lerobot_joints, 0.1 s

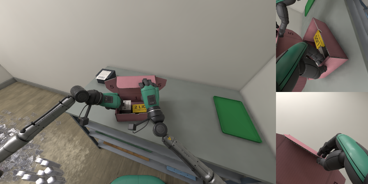R joints 6 23 -42 117 -89 -33 97, 495 -15 202, 93 21 -30, 28 9 96, 4, tips 15 37 124, 21 54 126, 3 58 125, -13 56 122, -27 50 109. L joints 24 47 -32 116 65 -62 -54, 450 122 75, 38 1 -92, -7 100 -2, 4, tips 14 -39 124, 20 -57 125, 4 -58 125, -12 -55 121, -27 -54 109. Torso joints 295. Base. Head 0 40. Camera 113 1 534, 71 0 -70, 1 -100 0
{"right_j1.pos": 6.2, "right_j2.pos": 22.7, "right_j3.pos": -41.9, "right_j4.pos": 116.6, "right_j5.pos": -89.5, "right_j6.pos": -33.4, "right_j7.pos": 97.1, "right_grip.pos": 4, "right_thumb_x.pos": 14.6, "right_thumb_y.pos": 37.4, "right_thumb_z.pos": 124.3, "right_index_x.pos": 21.0, "right_index_y.pos": 54.3, "right_index_z.pos": 126.0, "right_middle_x.pos": 3.4, "right_middle_y.pos": 58.0, "right_middle_z.pos": 125.3, "right_ring_x.pos": -12.9, "right_ring_y.pos": 55.6, "right_ring_z.pos": 122.5, "right_little_x.pos": -26.8, "right_little_y.pos": 49.6, "right_little_z.pos": 108.8, "left_j1.pos": 24.1, "left_j2.pos": 46.6, "left_j3.pos": -31.9, "left_j4.pos": 116.2, "left_j5.pos": 65.2, "left_j6.pos": -61.7, "left_j7.pos": -54.1, "left_grip.pos": 4, "left_thumb_x.pos": 14.3, "left_thumb_y.pos": -38.7, "left_thumb_z.pos": 123.7, "left_index_x.pos": 20.1, "left_index_y.pos": -56.8, "left_index_z.pos": 124.9, "left_middle_x.pos": 4.2, "left_middle_y.pos": -57.7, "left_middle_z.pos": 125.1, "left_ring_x.pos": -12.3, "left_ring_y.pos": -55.2, "left_ring_z.pos": 121.4, "left_little_x.pos": -27.3, "left_little_y.pos": -54.1, "left_little_z.pos": 109.3, "t1.pos": 294.9, "forward.pos": 0.0, "left.pos": 0.0, "turn_left.pos": 0.0, "pan.pos": 0.3, "tilt.pos": 40.3}

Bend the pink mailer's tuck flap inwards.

{"right_j1.pos": 5.8, "right_j2.pos": 22.3, "right_j3.pos": -40.2, "right_j4.pos": 123.6, "right_j5.pos": -64.3, "right_j6.pos": -34.4, "right_j7.pos": 73.7, "right_grip.pos": 0, "right_thumb_x.pos": 20.2, "right_thumb_y.pos": 75.2, "right_thumb_z.pos": 102.9, "right_index_x.pos": 19.5, "right_index_y.pos": 31.2, "right_index_z.pos": 114.2, "right_middle_x.pos": 4.9, "right_middle_y.pos": 42.8, "right_middle_z.pos": 120.2, "right_ring_x.pos": -11.7, "right_ring_y.pos": 47.6, "right_ring_z.pos": 119.4, "right_little_x.pos": -26.8, "right_little_y.pos": 49.6, "right_little_z.pos": 108.8, "left_j1.pos": 24.1, "left_j2.pos": 46.4, "left_j3.pos": -32.2, "left_j4.pos": 115.7, "left_j5.pos": 65.1, "left_j6.pos": -61.9, "left_j7.pos": -53.9, "left_grip.pos": 0, "left_thumb_x.pos": 20.1, "left_thumb_y.pos": -74.6, "left_thumb_z.pos": 104.0, "left_index_x.pos": 19.5, "left_index_y.pos": -36.9, "left_index_z.pos": 115.9, "left_middle_x.pos": 5.0, "left_middle_y.pos": -46.4, "left_middle_z.pos": 119.7, "left_ring_x.pos": -12.3, "left_ring_y.pos": -51.3, "left_ring_z.pos": 119.4, "left_little_x.pos": -27.4, "left_little_y.pos": -54.4, "left_little_z.pos": 109.3, "t1.pos": 294.0, "forward.pos": 0.0, "left.pos": 0.0, "turn_left.pos": 0.0, "pan.pos": 0.5, "tilt.pos": 40.3}
